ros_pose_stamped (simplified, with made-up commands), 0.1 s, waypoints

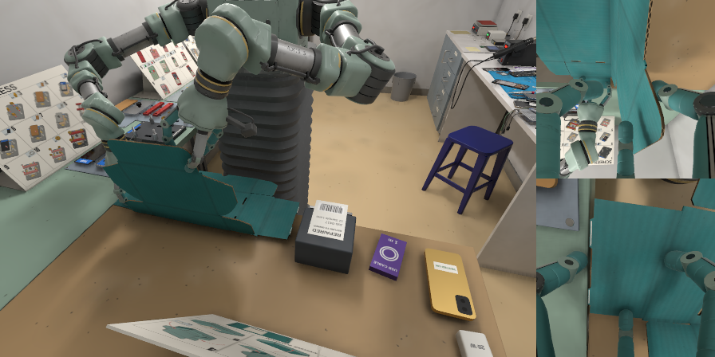R 469 -272 16, 2 4 -100, 36 93 5, 88, tips 0 -52 147, 46 27 147, -45 26 146. L 565 19 249, 6 -46 -89, 84 51 -20, 54, tips 0 36 146, 30 -18 147, -30 -17 147. Base. Camera 984 330 555, -75 -26 -61, -30 95 -4
right_pose: {position: {x: 0.4685, y: -0.2724, z: 0.0163}, orientation: {x: 0.181, y: 0.983, z: 0.023, w: 0.004}}
right_gripper: {position: 0.0884}
right_thumb: {thumb_x: 0.0000, thumb_y: -0.0520, thumb_z: 0.1467}
right_index: {index_x: 0.0457, index_y: 0.0266, index_z: 0.1466}
right_middle: {middle_x: -0.0446, middle_y: 0.0262, middle_z: 0.1464}
left_pose: {position: {x: 0.5654, y: 0.0186, z: 0.2493}, orientation: {x: 0.457, y: 0.857, z: -0.192, w: 0.139}}
left_gripper: {position: 0.0543}
left_thumb: {thumb_x: 0.0000, thumb_y: 0.0359, thumb_z: 0.1465}
left_index: {index_x: 0.0301, index_y: -0.0175, index_z: 0.1467}
left_middle: {middle_x: -0.0301, middle_y: -0.0173, middle_z: 0.1468}
base: {forward: 0.0000, left: 0.0000, turn_left: 0.000}

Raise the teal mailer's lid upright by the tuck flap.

right_pose: {position: {x: 0.4656, y: -0.2708, z: 0.0017}, orientation: {x: 0.181, y: 0.983, z: 0.015, w: -0.004}}
right_gripper: {position: 0.0916}
right_thumb: {thumb_x: 0.0000, thumb_y: -0.0519, thumb_z: 0.1464}
right_index: {index_x: 0.0436, index_y: 0.0302, index_z: 0.1479}
right_middle: {middle_x: -0.0454, middle_y: 0.0322, middle_z: 0.1479}
left_pose: {position: {x: 0.5067, y: 0.0224, z: 0.2564}, orientation: {x: 0.527, y: 0.832, z: -0.155, w: 0.078}}
left_gripper: {position: 0.0536}
left_thumb: {thumb_x: 0.0000, thumb_y: 0.0339, thumb_z: 0.1465}
left_index: {index_x: 0.0301, index_y: -0.0176, index_z: 0.1466}
left_middle: {middle_x: -0.0302, middle_y: -0.0173, middle_z: 0.1468}
base: {forward: 0.0004, left: -0.0003, turn_left: 0.000}
